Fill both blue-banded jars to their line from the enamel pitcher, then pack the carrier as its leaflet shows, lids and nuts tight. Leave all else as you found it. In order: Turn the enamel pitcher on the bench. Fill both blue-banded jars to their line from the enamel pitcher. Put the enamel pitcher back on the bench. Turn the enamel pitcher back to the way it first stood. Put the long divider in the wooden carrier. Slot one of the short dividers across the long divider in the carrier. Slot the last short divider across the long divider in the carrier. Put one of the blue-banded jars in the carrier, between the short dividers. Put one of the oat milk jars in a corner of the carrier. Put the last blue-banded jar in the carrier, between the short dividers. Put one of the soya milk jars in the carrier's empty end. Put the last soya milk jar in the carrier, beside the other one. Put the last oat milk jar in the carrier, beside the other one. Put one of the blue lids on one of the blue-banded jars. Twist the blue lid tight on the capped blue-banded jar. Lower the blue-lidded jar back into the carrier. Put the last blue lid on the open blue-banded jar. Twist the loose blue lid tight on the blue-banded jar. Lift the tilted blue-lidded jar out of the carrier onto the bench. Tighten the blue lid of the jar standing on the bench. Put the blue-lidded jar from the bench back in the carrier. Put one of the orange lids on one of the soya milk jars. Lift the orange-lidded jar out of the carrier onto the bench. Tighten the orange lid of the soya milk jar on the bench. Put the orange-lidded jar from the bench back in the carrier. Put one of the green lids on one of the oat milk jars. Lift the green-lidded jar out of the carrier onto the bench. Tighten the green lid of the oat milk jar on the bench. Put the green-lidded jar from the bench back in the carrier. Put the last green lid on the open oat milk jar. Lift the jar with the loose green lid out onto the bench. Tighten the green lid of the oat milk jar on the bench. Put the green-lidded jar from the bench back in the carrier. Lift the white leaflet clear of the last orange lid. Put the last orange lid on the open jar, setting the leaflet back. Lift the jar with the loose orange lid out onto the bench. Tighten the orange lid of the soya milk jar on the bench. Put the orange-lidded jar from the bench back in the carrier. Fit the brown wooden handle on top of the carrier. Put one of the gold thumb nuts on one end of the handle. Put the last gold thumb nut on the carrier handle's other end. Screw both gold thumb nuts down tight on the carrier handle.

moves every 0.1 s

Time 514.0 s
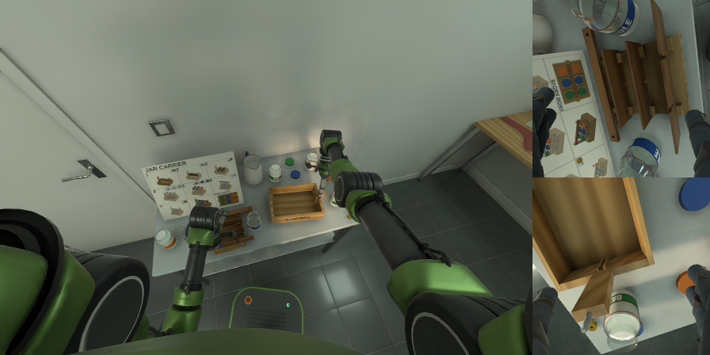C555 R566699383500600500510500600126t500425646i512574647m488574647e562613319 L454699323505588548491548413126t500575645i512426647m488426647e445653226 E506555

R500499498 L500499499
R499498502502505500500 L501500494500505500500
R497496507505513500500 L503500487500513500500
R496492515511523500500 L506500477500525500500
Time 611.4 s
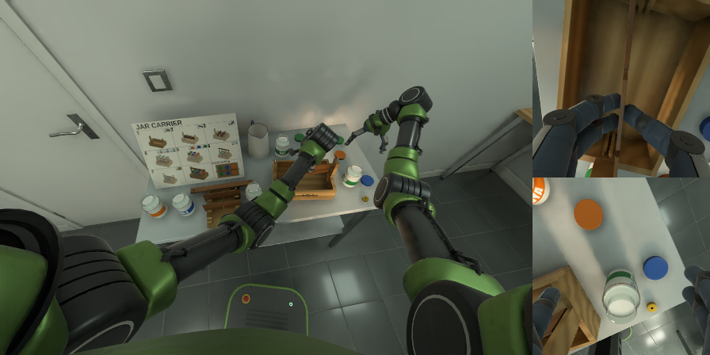C555 R606651397501600500596499473125t500429645i512570646m488570646e588611314 L542665378500600494485506599000t500509645i512493647m488493647e490629300 E506555

L498499499500513500500
L498500499500509499500
hold
L499501499
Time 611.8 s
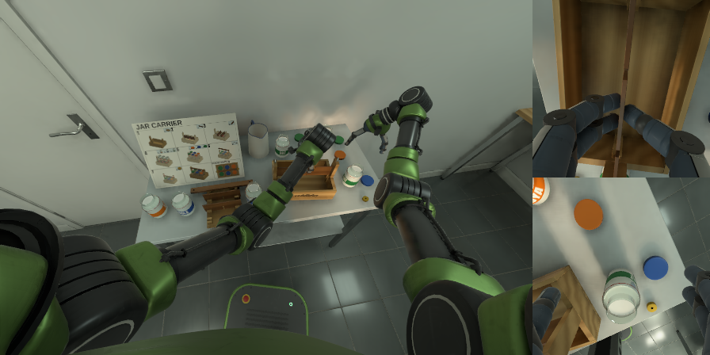C555 R606651397501600500596499473125t500429645i512570646m488570646e588611314 L542665378499600494497506600000t500509645i512493647m488493647e489630300 E506555

L500502499
L500505499
L499507499
L498506499
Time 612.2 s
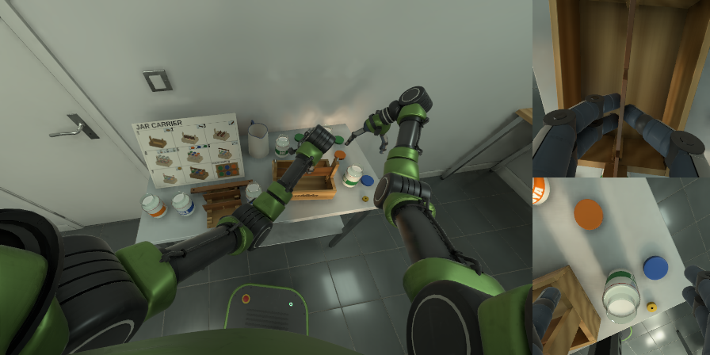C555 R606651397501600500596499473125t500429645i512570646m488570646e588611314 L542667378499600494497506600000t500509645i512493647m488493647e488631300 E506555

hold
hold
hold
L499508499
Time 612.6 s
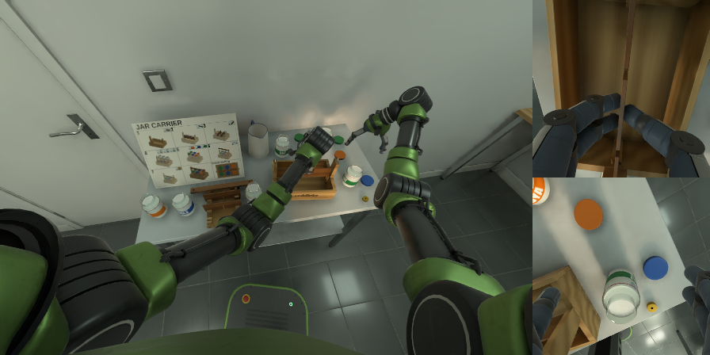C555 R606651397501600500596499473125t500429645i512570646m488570646e588611314 L542668378499600494497506600000t500509645i512493647m488493647e488631299 E506555

L499518499
L499527499
L499529499
L498526499
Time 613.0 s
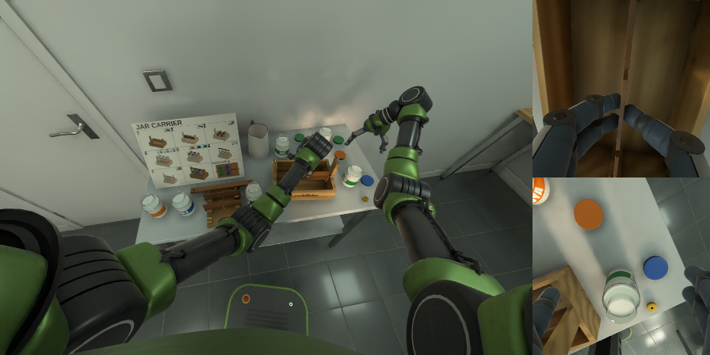C555 R606651397501600500596499473125t500429645i512570646m488570646e588611314 L542675378499600494497506600000t500509645i512493647m488493647e487632299 E506555

L498521498t500493497i500507497m500506497
L498512499t500498499i500502499m500502499
L499505499t500501500i500499500m500499500
Lt500502500i500498500m500498500
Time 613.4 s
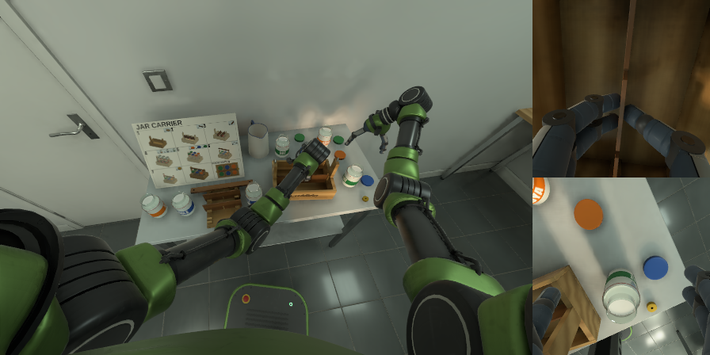C555 R606651397501600501596499473125t500429645i512570646m488570646e588611314 L542681378499600494497506600001t500510645i512492647m488492647e487633298 E506555

L499501499t500503500i500497500m500497500
Lt500504500i500496500m500496500
Lt500507500i500493500m500493500
Li500494500
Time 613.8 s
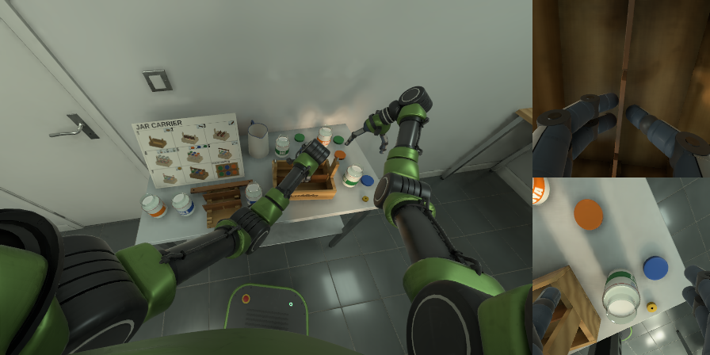C555 R606651397501600500596499473125t500429645i512570646m488570646e588611314 L542681378499600494497506600010t500515645i512487647m488487647e487633298 E506555

hold
Lm500498500
L499497499
L499490499
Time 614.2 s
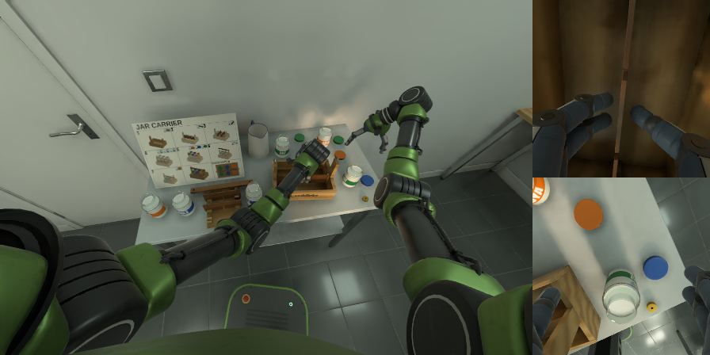C555 R606651397501600500596499473125t500429645i512570646m488570646e588611314 L542681378499600494497506600018t500518645i512483647m488484647e487633298 E506555

L499482499
L499477499
L499477499
L499483499
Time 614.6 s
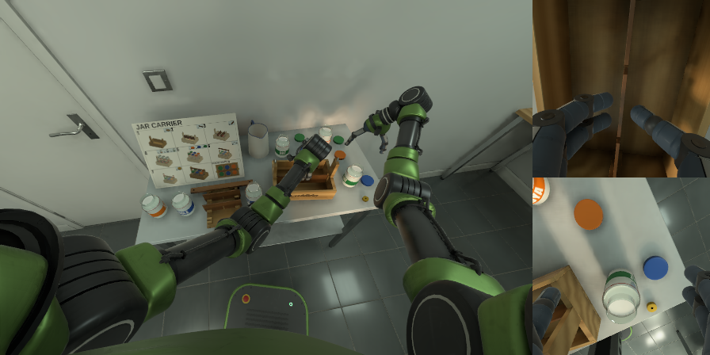C555 R606651397501600500596499473125t500429645i512570646m488570646e588611314 L542675378500600494497506600018t500518645i512483647m488483647e487632298 E506555

L499491499500500501500
hold
hold
hold
